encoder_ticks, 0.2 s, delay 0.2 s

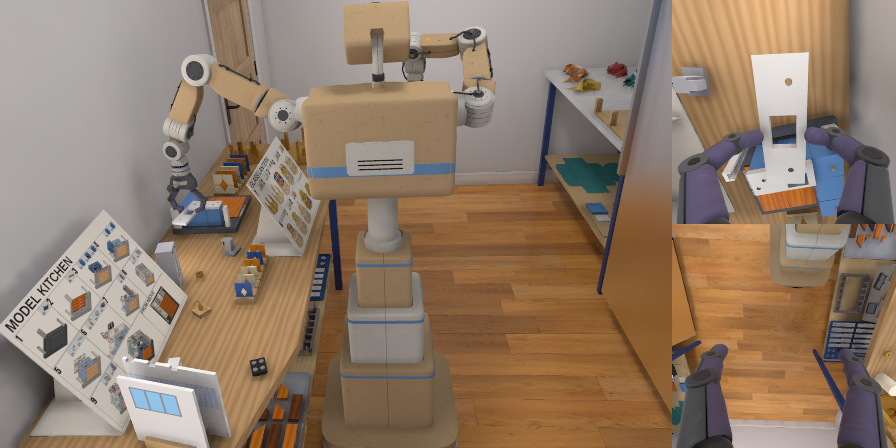R joints 116 10 -101 90 -84 25 79, 391 -120 268, 0 0 -100, 0 100 0, 126, tips 0 -74 146, 0 74 147. L joints -18 125 -80 103 11 19 0, 56 663 118, 0 1 -100, 16 99 2, 42, tips 0 30 130, 0 -29 131. Torso joints 623. Base. Camera -1545 -26 959, 87 10 -49, 8 -99 -7
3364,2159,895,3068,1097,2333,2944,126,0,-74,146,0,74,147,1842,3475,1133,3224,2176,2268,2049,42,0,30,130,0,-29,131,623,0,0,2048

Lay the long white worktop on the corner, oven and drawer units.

3365,2158,897,3068,1096,2334,2946,126,0,-74,146,0,74,147,1727,3470,1433,3095,2020,2364,2246,27,0,19,126,0,-14,125,622,0,0,2048
